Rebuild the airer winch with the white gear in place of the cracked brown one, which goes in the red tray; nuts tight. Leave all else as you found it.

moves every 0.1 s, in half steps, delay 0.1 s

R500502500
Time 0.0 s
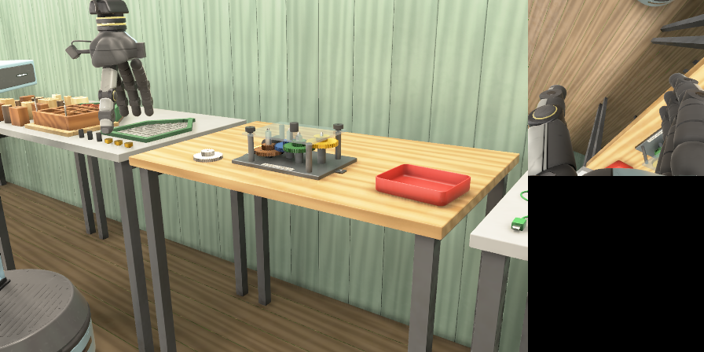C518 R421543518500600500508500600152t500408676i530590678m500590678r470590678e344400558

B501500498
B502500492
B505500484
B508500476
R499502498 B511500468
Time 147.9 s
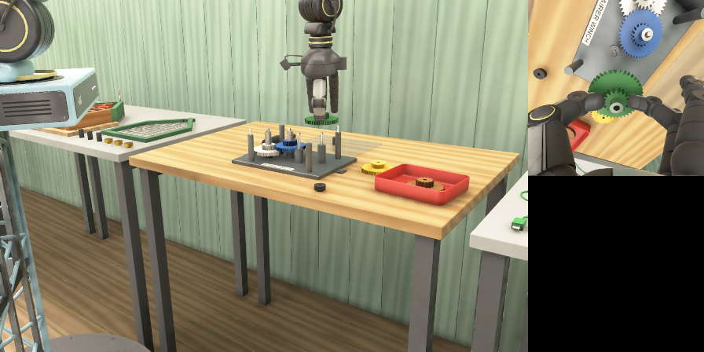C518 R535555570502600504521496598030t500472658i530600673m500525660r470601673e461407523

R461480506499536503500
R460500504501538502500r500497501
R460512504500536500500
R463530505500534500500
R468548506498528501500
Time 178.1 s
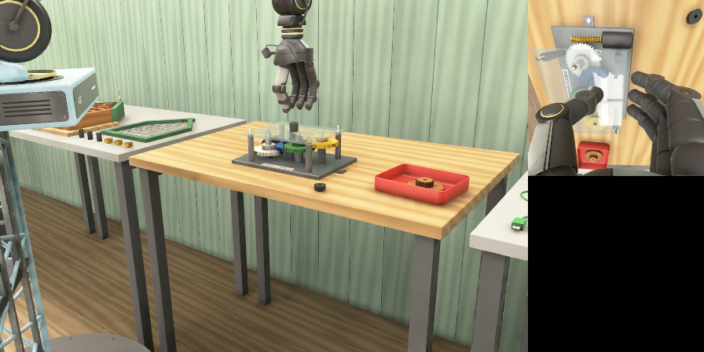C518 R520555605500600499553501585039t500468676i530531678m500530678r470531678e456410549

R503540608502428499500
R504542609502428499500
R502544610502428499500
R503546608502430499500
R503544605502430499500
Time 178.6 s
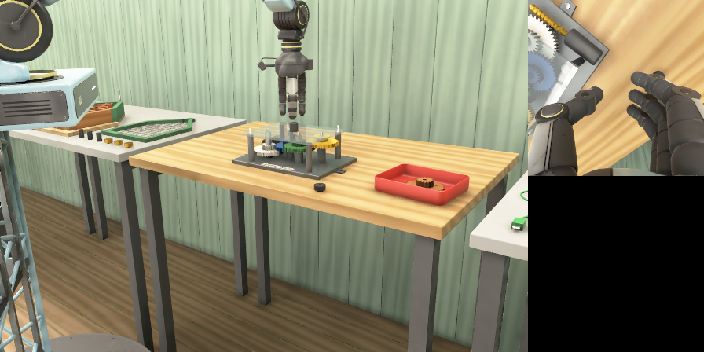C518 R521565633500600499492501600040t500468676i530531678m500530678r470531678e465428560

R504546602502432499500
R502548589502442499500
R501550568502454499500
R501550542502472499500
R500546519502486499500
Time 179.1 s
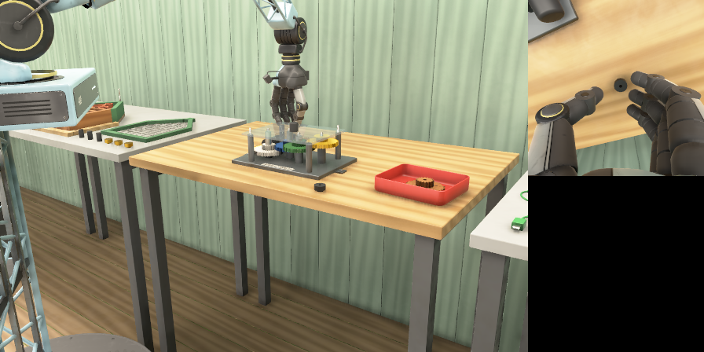C518 R522577653500600499448501585040t500468676i530531678m500531678r470531678e470447571

R500530504
hold
hold
hold
R501514497
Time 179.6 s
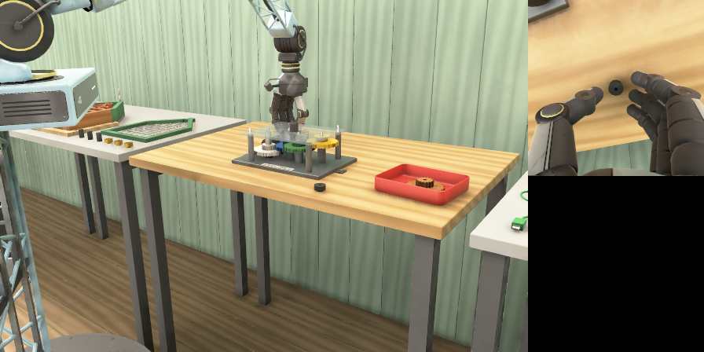C518 R522581654500600500446500584040t500468676i530531678m500531678r470531678e471450572

R500526496
R500530496
R499524498
hold
hold
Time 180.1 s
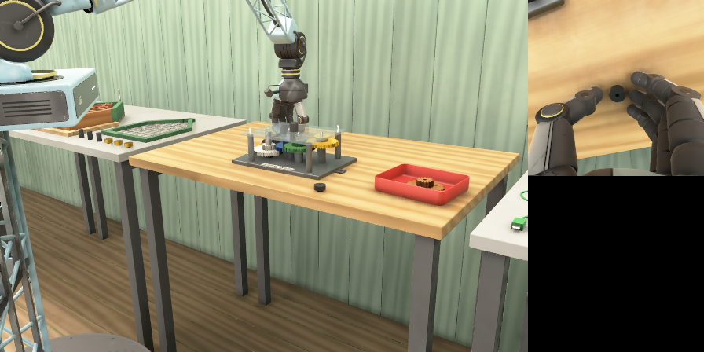C518 R522586653500600500446500584040t500468676i530531678m500531678r470531678e472452573

hold
R500502500
Rt500501500i500498500m500498500r500498500
Rt500505500i500495500m500495500r500494500
Rt500508500i500492500m500491500r500491500
Rt500511500i500490500m500489500r500489500
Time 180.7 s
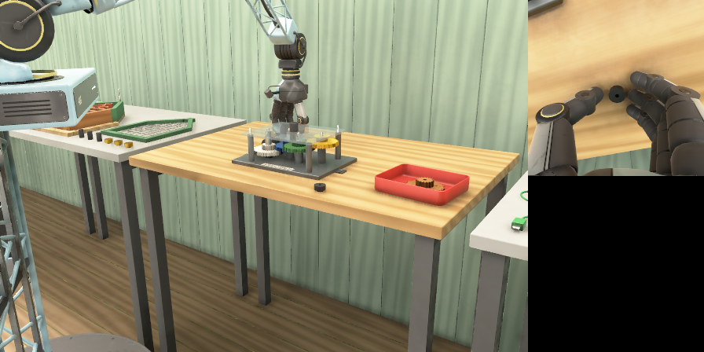C518 R522586653500600500446500584037t500469676i530529678m500529678r470529678e472452573

Rt500502500i500499500m500499500r500498500
Rt500505498i500498499m500498499r500497499
R498502501t500509496i500497498m500495497r500497498
Rt500510496i500495498m500493498r500495498
Rt500509497i500495499m500492498
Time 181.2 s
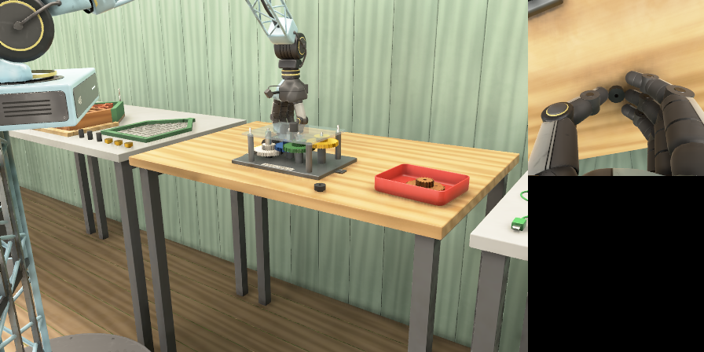C518 R522586654500600500446500584024t500477675i530521677m500524678r470520677e472452573

Rm500491498
Rt500506499m500490497
R500500500m500489497r500498500
R500496500t500506499i500499500m500488497
R500492500t500507498
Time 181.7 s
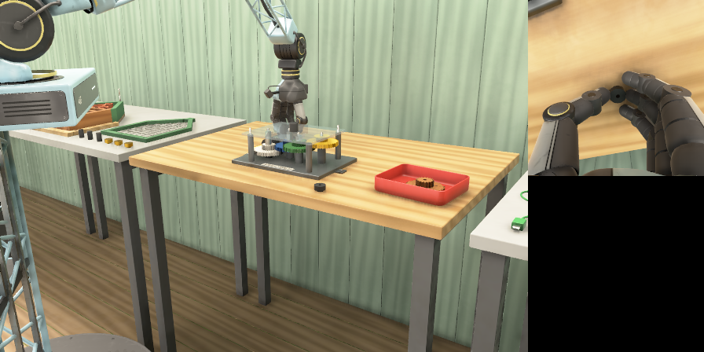C518 R522586654500600500446500584023t500479675i530517676m500525679r470516676e472452573

R499490498i500499500r500499500
R501488497
R501484497
R502474496500496500500
R503466491500492500500
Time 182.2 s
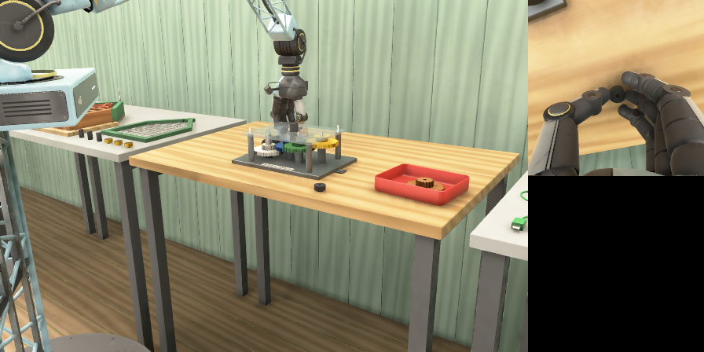C518 R522583653501600500446500584023t500479675i530516676m500525679r470515676e471450572

R512458471500480500500
R519454448500466500500
R525454424501450502500
R531454408499438503500t500508498i500499500m500487496r500499500
R535454399498432501500
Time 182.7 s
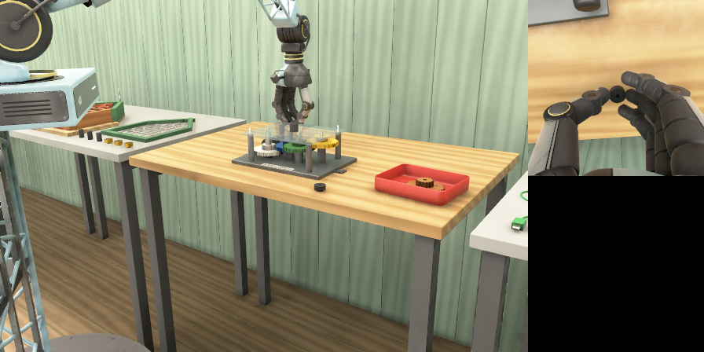C518 R526571642501600501424500565023t500479675i530516676m500525679r470515676e475439557

R535454399500430500500
R535452399500430500500
R535454399498430501500
R535454399498430501500
R535454399499430503500
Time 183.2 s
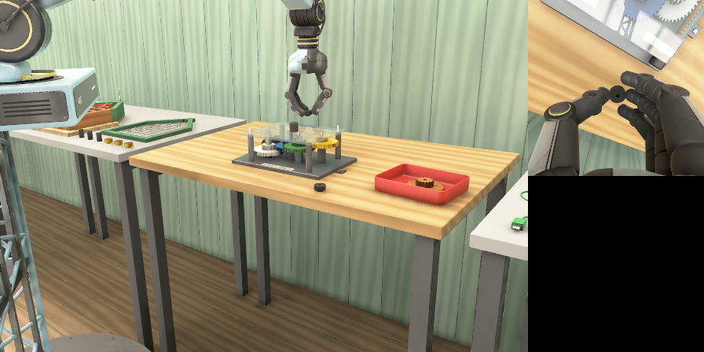C518 R534559616501600500400501509023t500479675i530515676m500525679r470514676e479430532

R535454399501430502500
R534458402500432500500
R531466408500438500500
R528480418498444501500
R524512430498452501500
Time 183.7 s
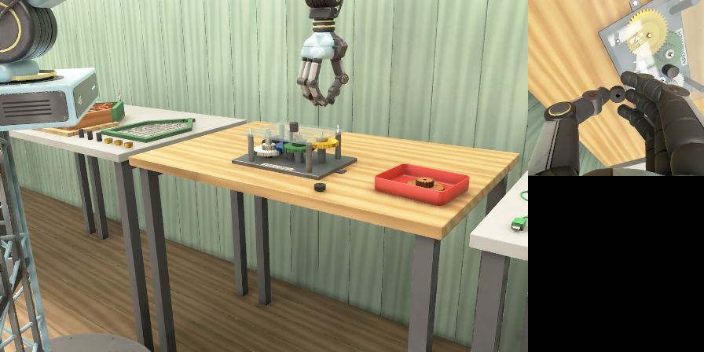C518 R543548591501600500412501452023t500479675i530515676m500525679r470514676e480426509

R520540442500460500500
R513554465500474500500
R506550484500488500500
R501532497
hold
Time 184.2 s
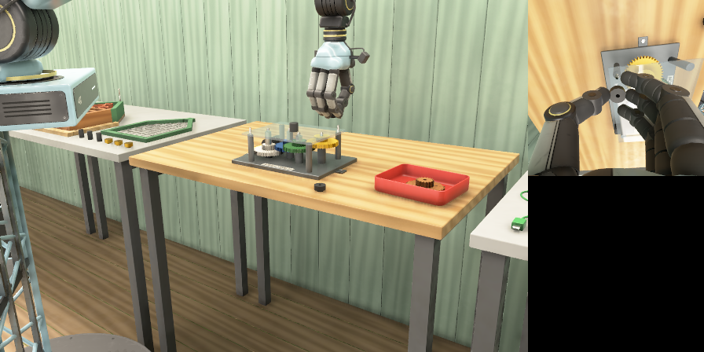C518 R547557581500600500427500432023t500479675i530515676m500525679r470514676e483431503

hold
hold
hold
R503504498i500499500m500486496r500499500
R506504494
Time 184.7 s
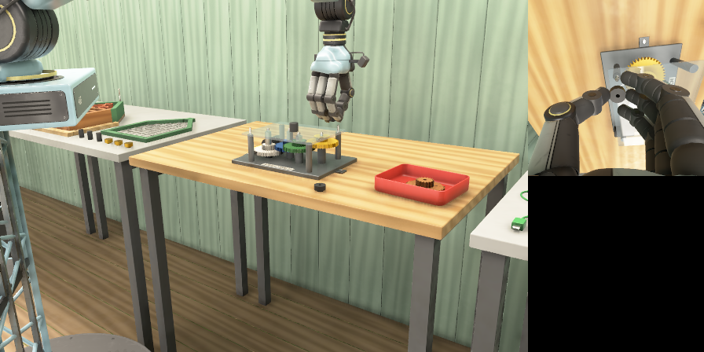C518 R547557580500600500427500432023t500479675i530515676m500525679r470514676e483431503

R509506492
R507506493
R507506493
R507506493
R507506493
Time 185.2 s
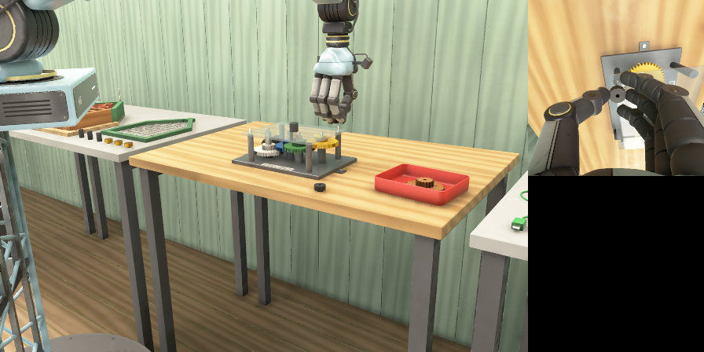C518 R549559579500600500427500432023t500479675i530514676m500525679r470513676e484433502

R507506493
R504508495
R501512497
R500514500
R501514502
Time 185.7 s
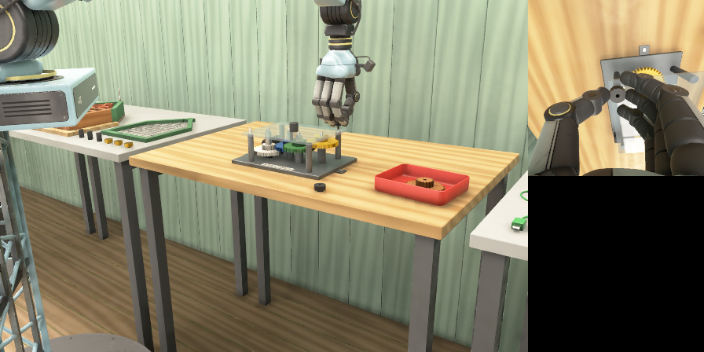C518 R550561578500600500427500432023t500479675i530514676m500525679r470513676e485434502

R500514500
R500514500
R500510500
R500502500
hold
hold
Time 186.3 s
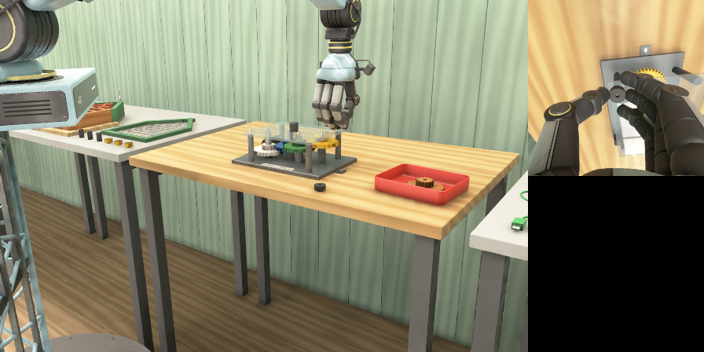C518 R550562578500600500427500432023t500478676i530514676m500524679r470513676e485435502

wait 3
R500502500500516500500
R499502498500534500500
R499504498500562500500
R499504498500584500500
R499502498500596500500
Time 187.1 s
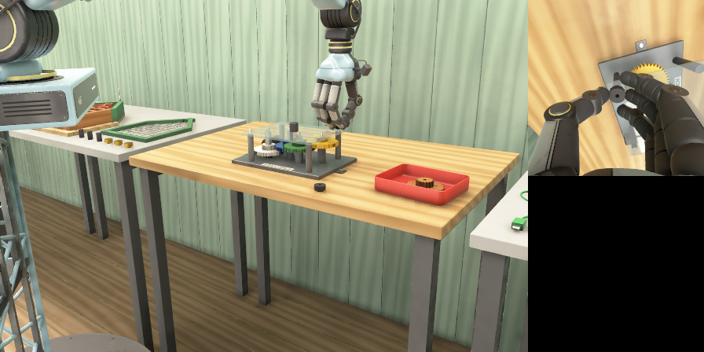C518 R550562577500600500409500458023t500478676i530514676m500524679r470513676e484432506

R499504498500598500500
R499504498500600500500
R499504498500600500500
R499504498500602500500
R500504500499602498500
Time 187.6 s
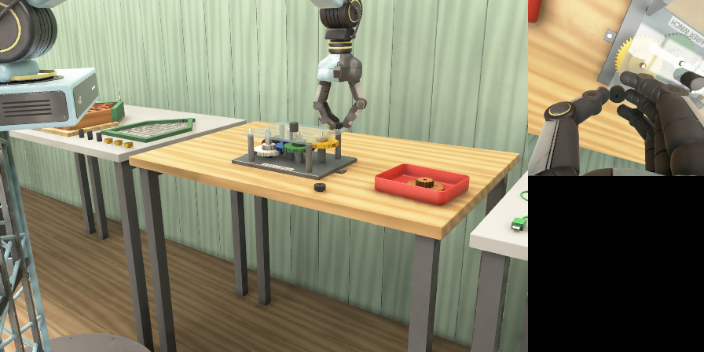C518 R549562577500600501410500543023t500478676i530514676m500524679r470513676e479426516

R500504500497596499500
R500502500498562501500
R500504500500526500500
hold
hold
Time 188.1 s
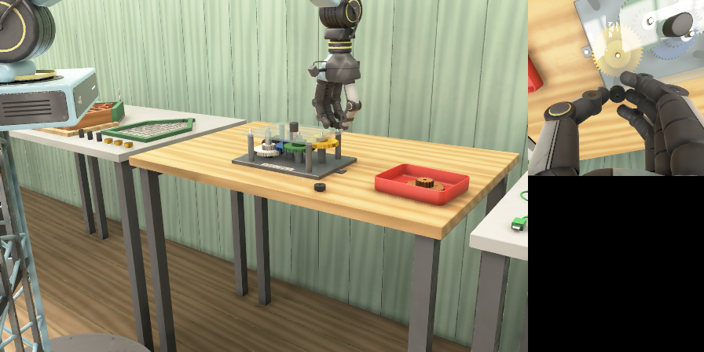C518 R549562577500600500446500584023t500478676i530514676m500524679r470513676e477423522

Rt500507498m500489497
Rt500502499m500496499
Rt500499500m500501500
Ri500501500r500501500
Rt500499500i500502500m500501500r500502500
R500502500t500499500m500501500
R500498500t500497500i500504500m500503500r500504500
R498494501500494500500t500493500i500509501m500506500r500510501
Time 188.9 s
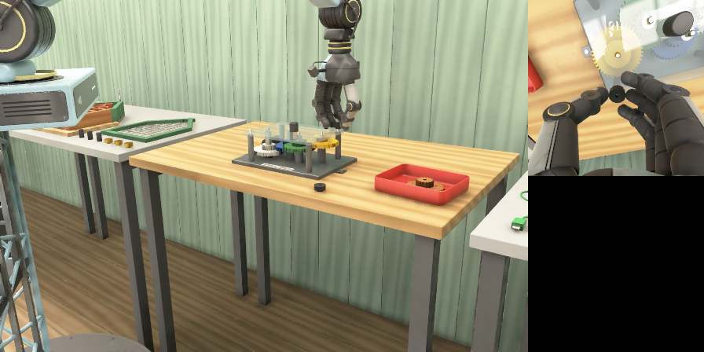C518 R549562577500600500446500584027t500476676i530516676m500526679r470515676e477423522

R498494501500462500500i500509501m500504499r500511501
R500498500500426500500t500496499i500508501m500501499r500509501
R501502502500404500500t500499500i500505501m500498500r500505501
R501502502500400500500
R501502502500402500500m500498500
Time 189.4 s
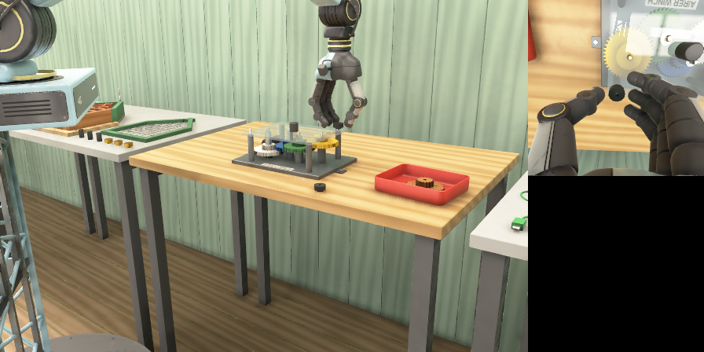C518 R549561577500600500411500545036t500470676i530526677m500529678r470526678e479426515

R500502500500402500500
R500502500501402502500
R498502501501402502500
R498504501500402500500
R498502501500408500500e517528456
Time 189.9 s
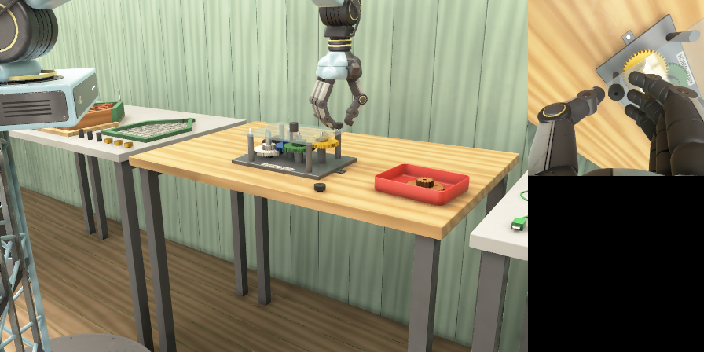C518 R549561577500600500408500461035t500470676i530527678m500528678r470527678e484432505

R496500498496440505500e521534465
R497500492492478510500
R498502482494498509500
R500502474
R499502465e494494473
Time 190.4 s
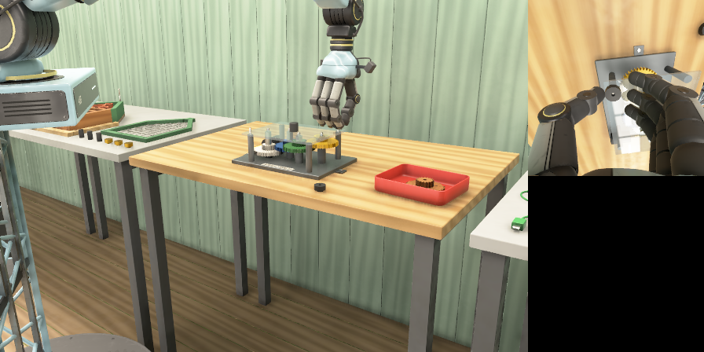C518 R549561575495600496427494432036t500469676i530527678m500528678r470527678e487437500

R493504464
R485504469t500504499
R477504475498500501500
R470504483t500508498
R465506494
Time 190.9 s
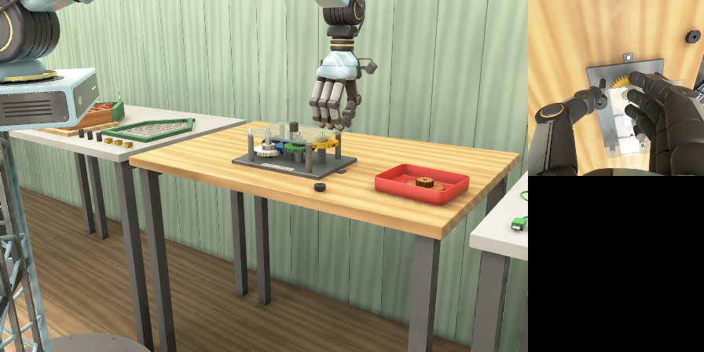C518 R547560568496600496427494432039t500465677i530527678m500528678r470527678e485434494

R462506508t500508498
R464506518
R472504527t500501500
R484502527t500499501
R494502528t500497501
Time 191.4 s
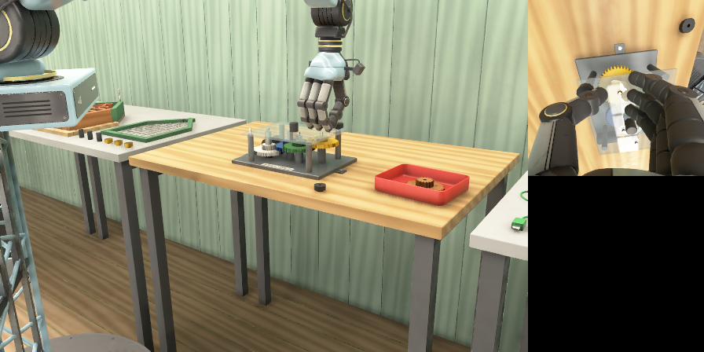C518 R539561571495600495427493432030t500475674i530527678m500528678r470527678e483432497

R502504529t500495501
R513504527t500493502
R522504524t500492502
R530504514t500491503
R534504504t500490503
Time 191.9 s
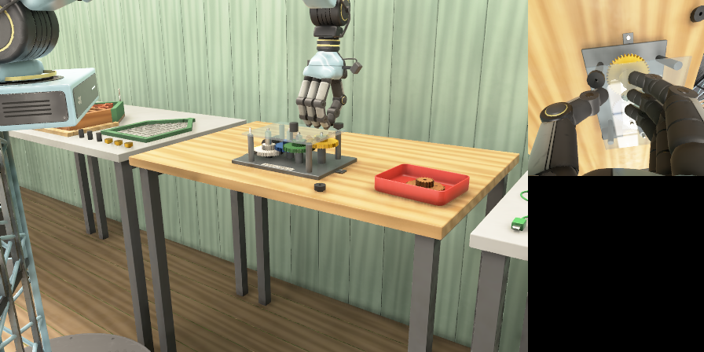C518 R541561577495600495427493431030t500475674i530527678m500528678r470527678e485435501

R533504493t500491502
R532506484t500493502
R524506475t500496501
R517504470
R506502468t500501500
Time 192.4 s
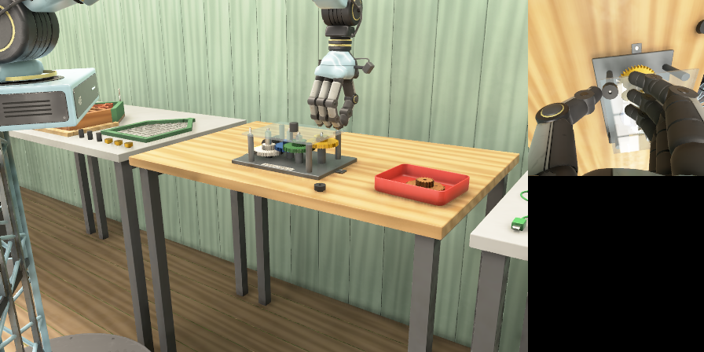C518 R548561575495600495427493432040t500464677i530527678m500528678r470527678e487438500

R498502471t500503499
R487502473t500505499
R480502477t500506498
R471502485t500508498
R465502494t500510498
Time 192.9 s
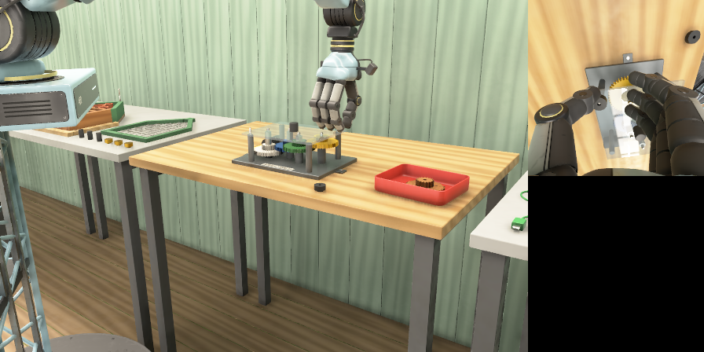C518 R547561567496600495427494432042t500463677i530527678m500528678r470527678e485434495

R462502508t500510498
R465502520t500507498
R473502529t500503499
R483502530e499498510
R493504530t500498501
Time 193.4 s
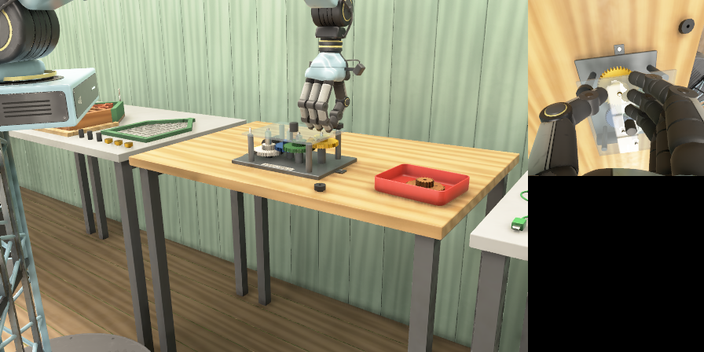C518 R539561570495600495427493432030t500475674i530527678m500528678r470527678e483432497

R503504527t500496501
R513502527t500494502
R521502525t500492502
R529502515t500491503
R534504504t500490503
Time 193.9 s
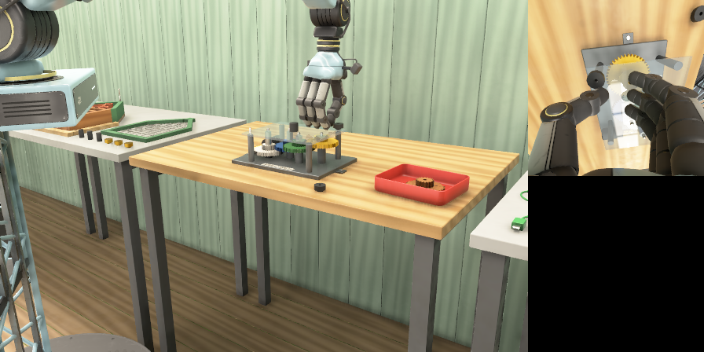C518 R541561577495600495427493432029t500475674i530527678m500528678r470527678e486435501

R536506493t500490503
R534506486
R519506485
hold
Rt500501499
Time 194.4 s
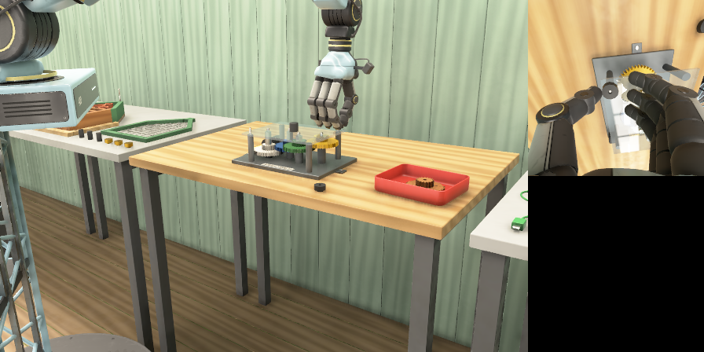C518 R547561576495600495427493432040t500465677i530527678m500528678r470527678e487438501

R500502500t500503499
R501502497t500504499
R505502490t500504499
R509502477t500505499
R506502468t500506498
R498502468t500507498
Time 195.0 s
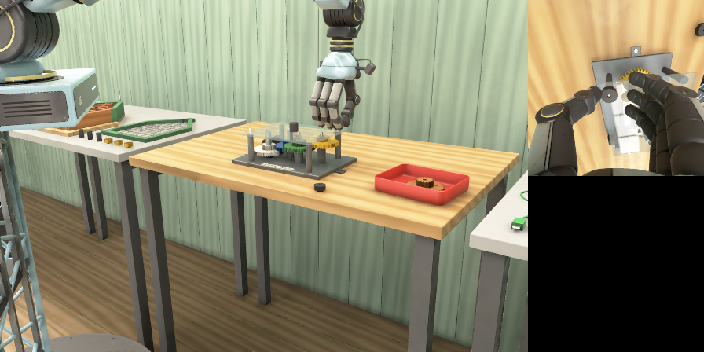C518 R549561573495600495427493432039t500466677i530527678m500528678r470527678e487438499

R486502471
R478502476t500508498
R469502485t500509498
R465502497t500509498
R463504509
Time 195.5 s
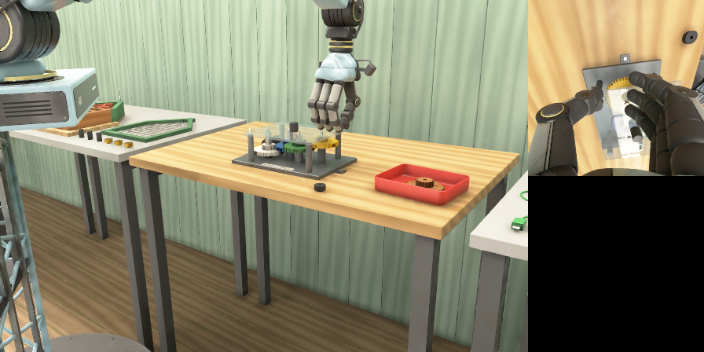C518 R545561567495600495426493433033t500472675i530527678m500528678r470527678e484434494

R470502517t500503500
R476502522t500500501
R484502527t500497501
R492502529t500495501
R504502528t500494501
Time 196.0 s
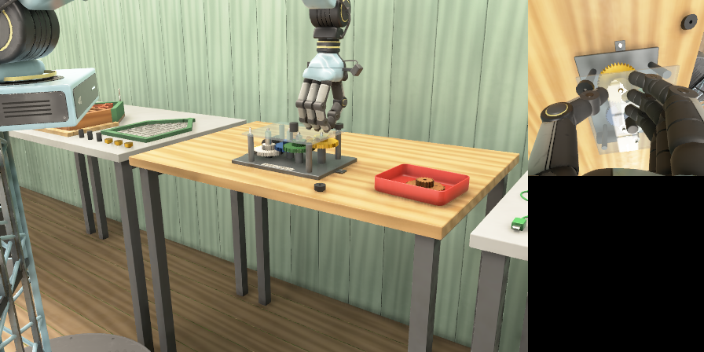C518 R539562572495600495427493432029t500476675i530527678m500528678r470527678e484432498

R515502526t500493502
R522502524t500492502
R531504515t500490503
R534506504t500490503
R533506493t500491502
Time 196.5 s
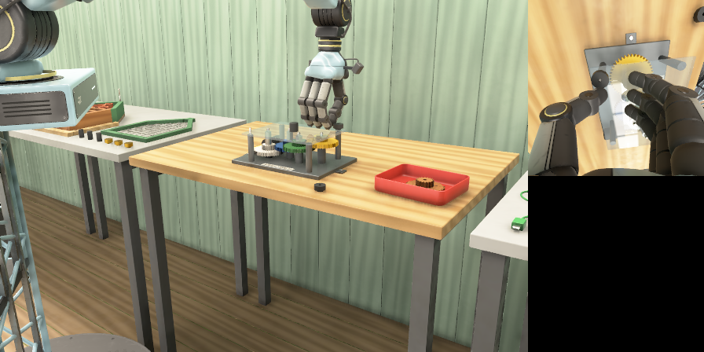C518 R542561578495600495428493431032t500473675i530527678m500528678r470527678e486436502

R532506484t500493501
R524504475t500496501
R517502470t500499500
R507502470t500502500
R498502471t500503499e494490473
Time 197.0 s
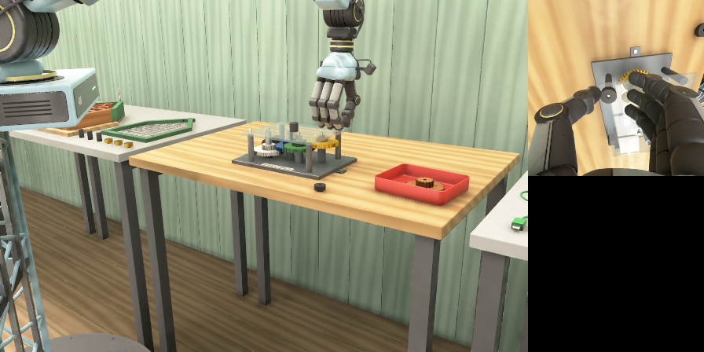C518 R549562573495600495427493432041t500464677i530527678m500528678r470527678e487437499

R487502473t500505499
R479502475t500507499
R470502483t500509498
R465502494t500510498
R462502508t500510498
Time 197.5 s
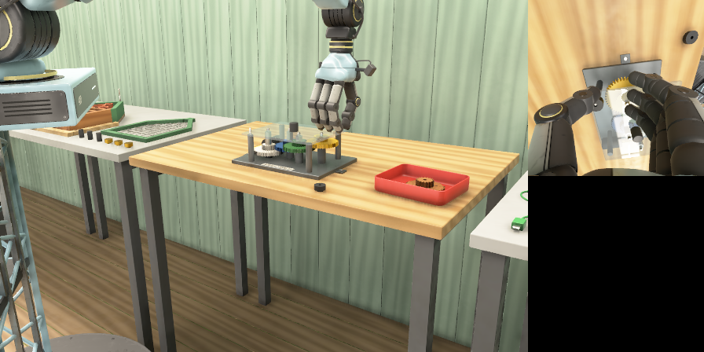C518 R545561566496600495426494433039t500466677i530527678m500528678r470527678e485434494

R465504520t500507499
R475504528
R483502530t500500501
R493502530t500498500
R502502529t500497501
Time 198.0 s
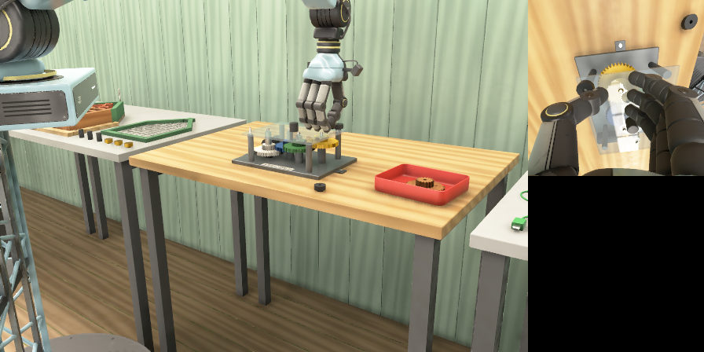C518 R539562572495600495427493432029t500476675i530527678m500528678r470527678e484432497

R512502526t500495501
R522502524t500493502
R529502515t500492502
R534504504t500490502
R536506493t500490502
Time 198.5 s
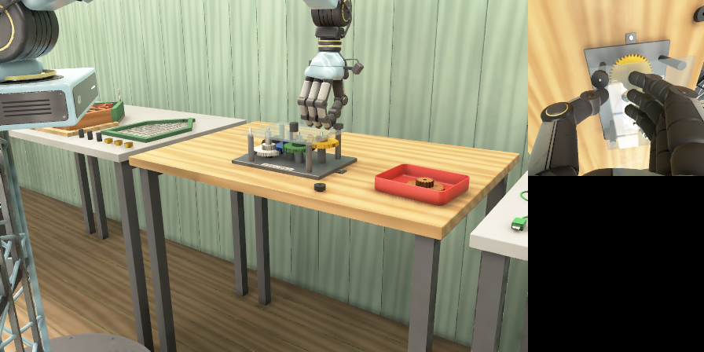C518 R542561578495600495428493431030t500475675i530527678m500528678r470527678e486436502

R534506483t500491502
R526506474
R517504470
R506502468t500501500
R497502469
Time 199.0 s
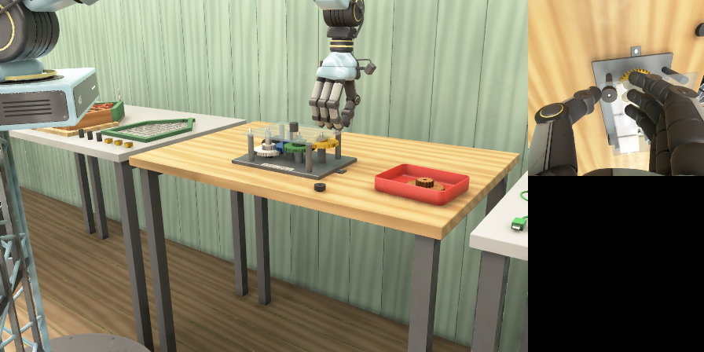C518 R549562573495600495427493432040t500464677i530527678m500528678r470527678e487437499

R489502472t500504499
R485502476t500506499
R499502491t500508498
R516502506t500510498
R523504525t500509498
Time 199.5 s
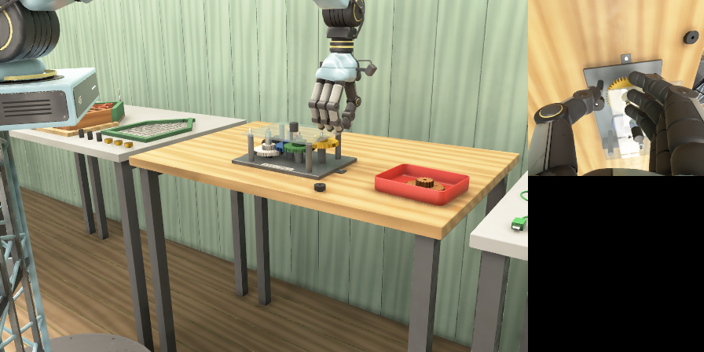C518 R548561568495600495427493432038t500467676i530527678m500528678r470527678e486437496

R517504537t500504499
R502502544t500500501
R495502544t500498501
R494502528
hold
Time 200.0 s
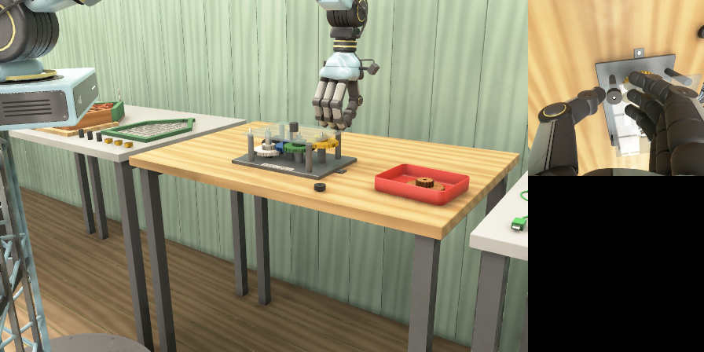C518 R550562578495600495427493432034t500471676i530527678m500528678r470527678e488439503

R499500498
hold
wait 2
R500502500
hold
R497502495
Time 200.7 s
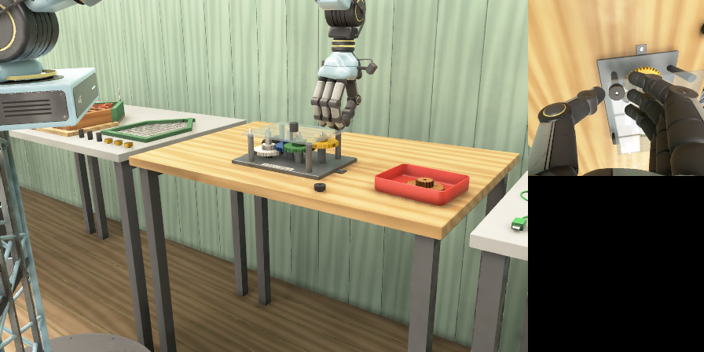C518 R550562578495600495427493432034t500470676i530527678m500528678r470527678e488439503

R494502490
R496502479
R499502469e494492473
R499502465
R494502466
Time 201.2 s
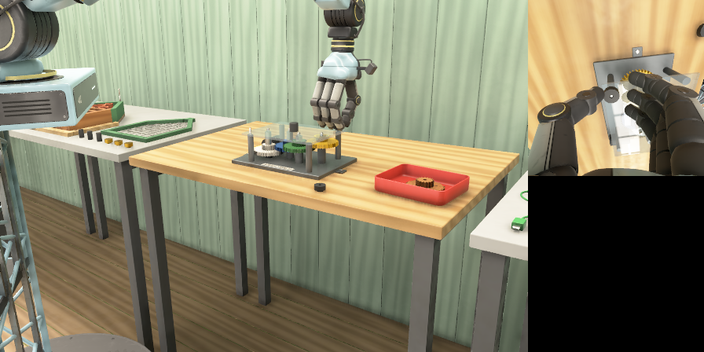C518 R549561574495600495427493432037t500468677i530527678m500528678r470527678e487438499

R488502470t500503499
R479504475t500504499
R470504483t500506498
R464504492
R464504507t500506498
